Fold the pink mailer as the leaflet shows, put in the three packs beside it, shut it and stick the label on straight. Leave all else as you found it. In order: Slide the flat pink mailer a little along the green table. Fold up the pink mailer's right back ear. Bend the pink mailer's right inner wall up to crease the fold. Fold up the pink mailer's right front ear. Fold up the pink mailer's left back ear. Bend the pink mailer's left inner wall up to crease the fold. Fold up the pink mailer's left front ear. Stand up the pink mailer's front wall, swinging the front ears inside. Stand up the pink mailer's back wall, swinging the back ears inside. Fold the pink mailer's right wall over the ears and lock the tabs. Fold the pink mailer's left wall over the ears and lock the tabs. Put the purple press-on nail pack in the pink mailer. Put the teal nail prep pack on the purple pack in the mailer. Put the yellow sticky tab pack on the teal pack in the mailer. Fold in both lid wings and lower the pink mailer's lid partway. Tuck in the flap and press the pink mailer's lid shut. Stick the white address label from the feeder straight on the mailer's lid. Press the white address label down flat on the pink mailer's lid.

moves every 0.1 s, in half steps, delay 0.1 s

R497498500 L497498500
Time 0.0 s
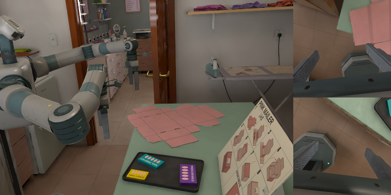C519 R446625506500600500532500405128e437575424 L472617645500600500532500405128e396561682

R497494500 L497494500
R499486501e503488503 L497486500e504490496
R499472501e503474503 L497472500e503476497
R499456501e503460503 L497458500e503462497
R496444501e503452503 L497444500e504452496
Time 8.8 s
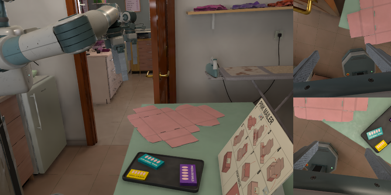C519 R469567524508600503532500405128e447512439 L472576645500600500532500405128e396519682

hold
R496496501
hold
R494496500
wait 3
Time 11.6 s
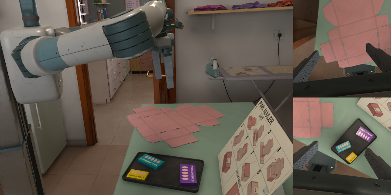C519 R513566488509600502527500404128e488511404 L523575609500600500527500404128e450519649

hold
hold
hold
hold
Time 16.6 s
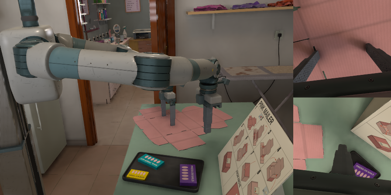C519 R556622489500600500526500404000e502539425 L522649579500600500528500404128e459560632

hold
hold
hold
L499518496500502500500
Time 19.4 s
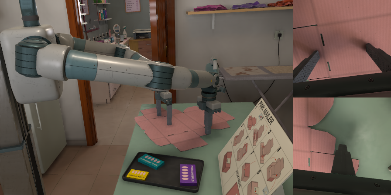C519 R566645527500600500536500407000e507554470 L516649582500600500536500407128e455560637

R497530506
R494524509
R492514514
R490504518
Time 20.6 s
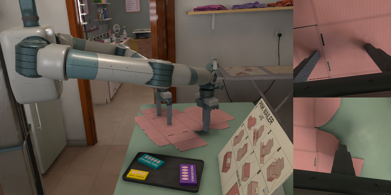C519 R564641532500600499536499407000e507552473 L516649582500600500536500407128e455560638

R494488509
R501510490
R508532477
R508542474
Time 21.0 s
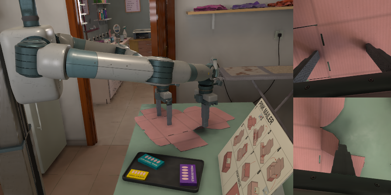C519 R564639533500600499536499407000e507551473 L516649582500600500536500407128e455560637

R507546479
R504546484
R500534497
R494518509
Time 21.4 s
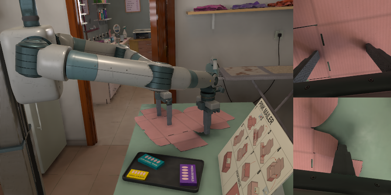C519 R565646530500600500536500407000e506556472 L516649582500600500536500407128e455560638

R492490514
R492466517e504478513
R490450521
R488448527
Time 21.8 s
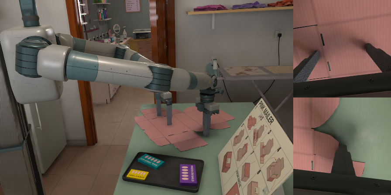C519 R564647531500600499536500407000e506556474 L516649582500600500536500407128e455560638

R485450533
R482454538
R479462547
R476472553
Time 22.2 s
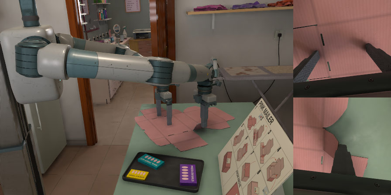C519 R562638537500600500536500407000e507551475 L516649582500600500536500407128e455560638

R474492558
R474512561
R475528560
R476538555
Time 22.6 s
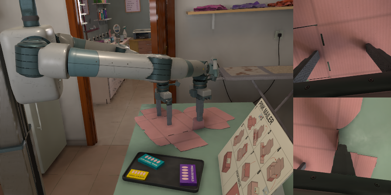C519 R558636547500600499536499407000e506550482 L516649582500600500536500407128e455560637

R481544543
R485548533e479526550
R490546518
R494538511
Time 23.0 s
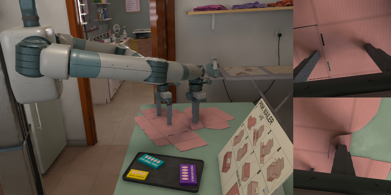C519 R555643555500600500536500407000e503555491 L516649582500600500536500407128e455560637

R496524504
hold
hold
R500484494
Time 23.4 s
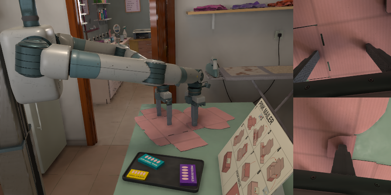C519 R555648557500600500536499407000e501557494 L516649582500600500536500407128e455560637

R503460486
R508444472
R515440456
R521454442
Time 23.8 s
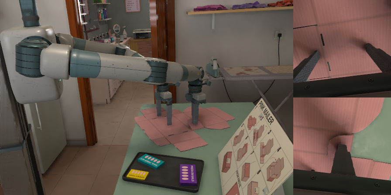C519 R555643555500600499536499407000e503554490 L516649582500600500536500407128e455560637

R521470433
R512486419e515488428
R499496407e515490408
R485506390e512494385
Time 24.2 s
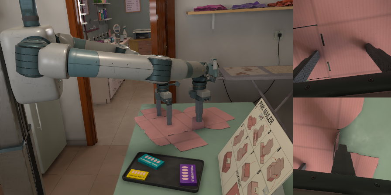C519 R558637544500600500536500407000e506550479 L516649582500600500536500407128e455560637

R473512379e506496374
R469512374
R468512373
R465512373
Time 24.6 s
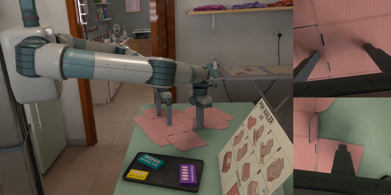C519 R555638524501600500536500407000e508548456 L516649582500600500536500407128e455560638

R466516377
R474530404
R481544437
R487550473e493522490
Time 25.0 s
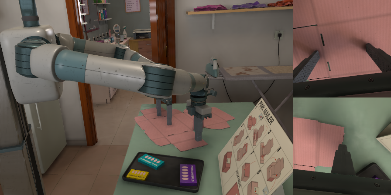C519 R549641503501600500536500407000e504549435 L516649582500600500536500407128e455560638

R490546496
R490530513
R490512518
R493490516
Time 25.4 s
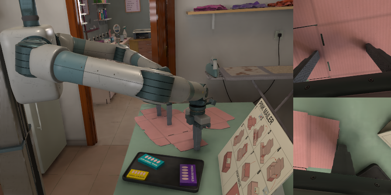C519 R547649500500600500536500407000e503553433 L516649582500600500536500407128e455560638

R494476511
R494464511
R493456516
R490452521
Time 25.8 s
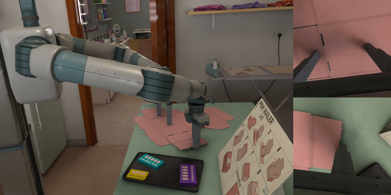C519 R547647501500600499536499407000e503551434 L516649582500600500536500407128e455560638

R489450528
R485454535
R483456540
R483462543e507482521
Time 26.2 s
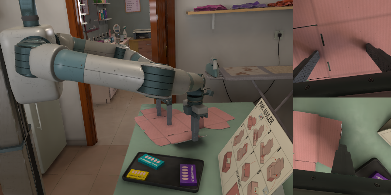C519 R546639504500600499536499407000e504548434 L516649582500600500536500407128e455560638

R483472540e509484525
R494490514
R506510483
R514530457
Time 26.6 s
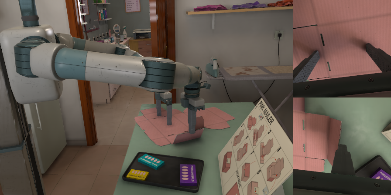C519 R544633510500600499536499407000e505544437 L516649582500600500536500407128e455560637

R514540446
R497538443
R475530442
R440516447
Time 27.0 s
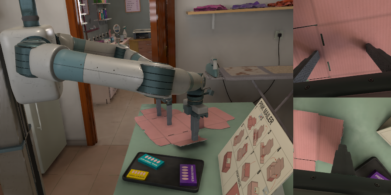C519 R545639501500600500536500407000e503548432 L516649582500600500536500407128e455560638

R410506454e474496430
R391500471e477494441
R387500493e484498462
R404506535e501510507
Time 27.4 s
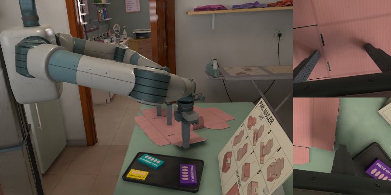C519 R532642493501600500536500407000e499548419 L516649582500600500536500407128e455560638

R427514571e517518548
R448516584
R464514571
R478508543
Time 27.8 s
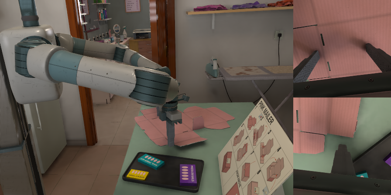C519 R518643502500600500536500407000e500550424 L516649582500600500536500407128e455560637

R489502520
hold
hold
hold
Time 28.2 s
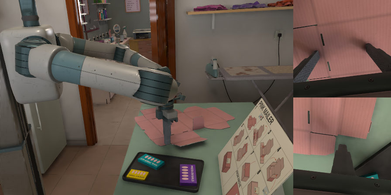C519 R515645508500600499536499407000e501551428 L516649582500600500536500407128e455560637

R499512501
R497524503
R497530506
R496524510
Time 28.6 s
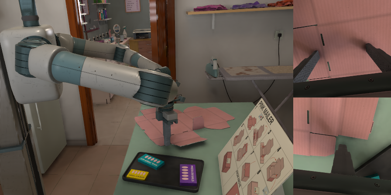C519 R515647508500600500536500407000e501552429 L516649582500600500536500407128e455560637

R494516514
R490504518
R493490516
R496478510
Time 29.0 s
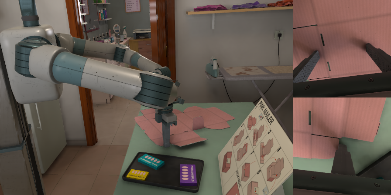C519 R514650510500600499536499407000e502555431 L516649582500600500536500407128e455560637

R494466511
R493460513
R492458517e507476507
R490458521
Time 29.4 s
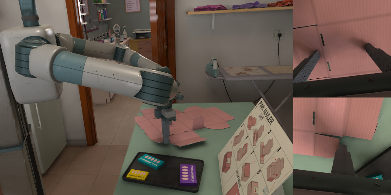C519 R514644511500600499536499407000e502552431 L516649582500600500536500407128e455560638

R489460526
R489468526
R496488510
R503510491
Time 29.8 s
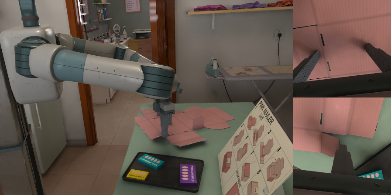C519 R513638514500600499536499407000e504548433 L516649582500600500536500407128e455560638

R508532477
R510542476
R508548480
R506546486
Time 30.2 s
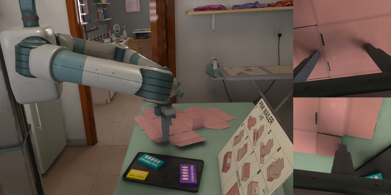C519 R514643511500600500536500407000e503551431 L516649582500600500536500407128e455560638

R499534499
R496516510
R493490516
R493466516e507480510
